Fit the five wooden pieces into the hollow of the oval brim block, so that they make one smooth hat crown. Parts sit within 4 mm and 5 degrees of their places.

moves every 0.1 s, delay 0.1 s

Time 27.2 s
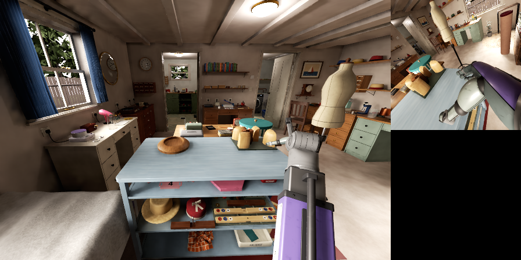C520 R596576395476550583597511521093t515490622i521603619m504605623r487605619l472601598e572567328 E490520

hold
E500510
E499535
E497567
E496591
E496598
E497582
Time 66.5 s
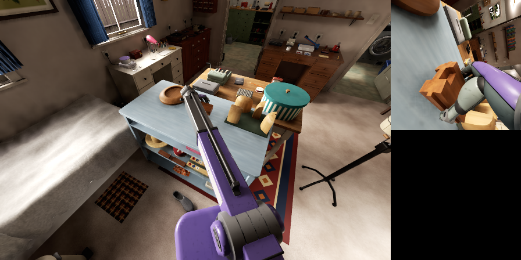C549 R511673456539591485537500593092t515493622i521601620m504598623r488596619l472594602e491625412 E488549

R503482502511501527500
R503488502512501529500
R503491502512500530500
R503493502512500530500
R503494502512501529500
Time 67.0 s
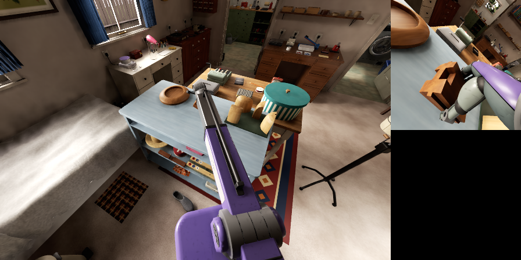C549 R510667458490599504538500593092t514493622i521601620m503598623r488596619l472594602e511618404 E488549

R502496502512501529500
R502496502512500530500
R502496503512500530500
R502497503512501530500
R501498503512501530500
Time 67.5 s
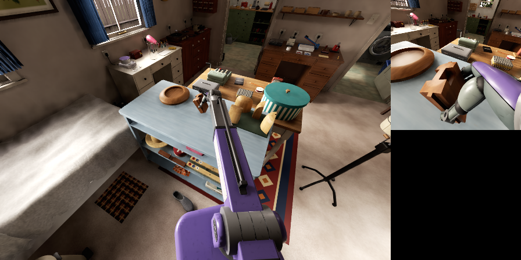C549 R508666461444579523538500592092t513493622i521601620m503598623r488596619l472594602e529627397 E488549

R501500502512501530500i500485503m501488500
R501501502511501528500
R502505501508501519500
R502507501504501510500
R501505500
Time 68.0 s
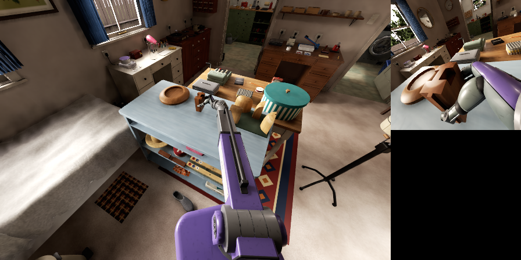C549 R507667462420549534539501592092t513493622i521601620m504598623r488596619l472594602e538642394 E488549

R501501499t505536500i499486503
hold
hold
hold
hold
hold
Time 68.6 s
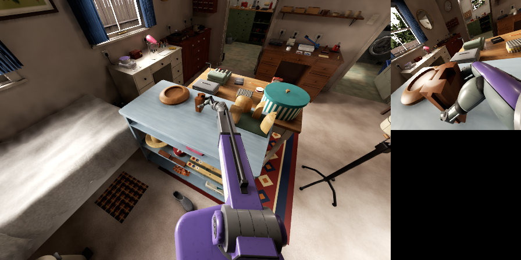C549 R508667463419548534540501592092t514493622i521601620m504598623r488596619l472594602e538642394 E488549

R499497499
hold
hold
hold
R501504498501499501500
R501509498501499502500
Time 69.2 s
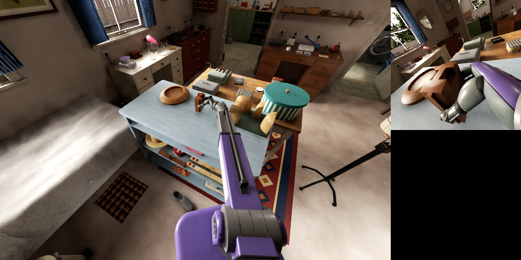C549 R507668462419548534539501592092t514493622i521601620m504598623r488596619l472594602e538643394 E488549

R501511499
R501510499
R501509499
R501507499
R501503499
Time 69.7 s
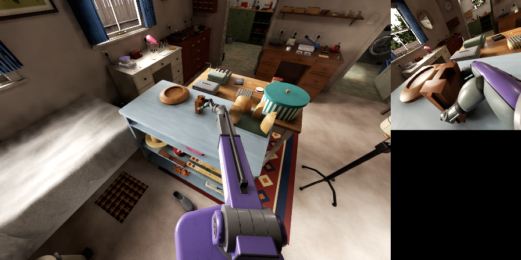C549 R507674462418546534539501592092t514493622i521601620m504598623r488596619l472594602e538648394 E488549

hold
hold
R500499499t502518502i500493502m501494501
Rt499500500i499500500m499500500
Rt500499500i500501500m500501500r500501500
R501499499l500501500
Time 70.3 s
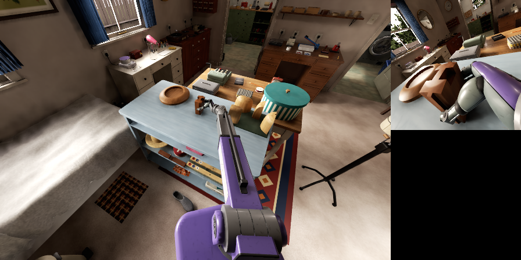C549 R507674462418546534539501592093t514490622i521602619m503599623r488597619l472595602e538649394 E488549

Rt501501500i500501500m500501500r500502500l500502499
Rt501500499m500502500r500502500
Rt501496497i500505497m500505500r500505500l500504498
Rt505490494i501514492m500512496r500511499l500507496
Rt502486493i501515491m500515493r500516495l501511493
Rt498490495i500507494m501512493r500515493l500513490
Rt497495498i500501498r500508495
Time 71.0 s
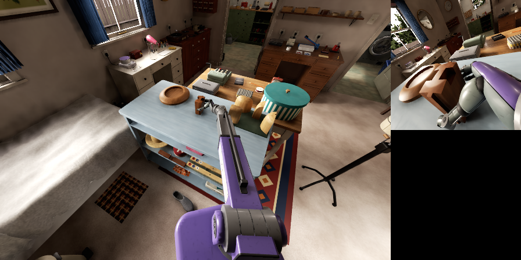C549 R507674462418546534539501592093t517480616i521617612m503613618r488611616l472605596e538649394 E488549

Rt498498500r500504497
R505494497t502501500m500501500
R512484494
R519475491
R522471490
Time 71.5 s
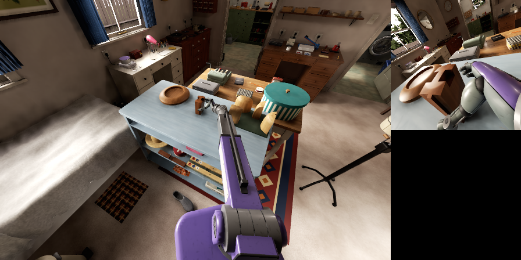C549 R510670461418546534539501592093t514478616i521616612m504617616r488617612l472612590e541644392 E488549

R523471490
R521473491
R516480493
R508489496
hold
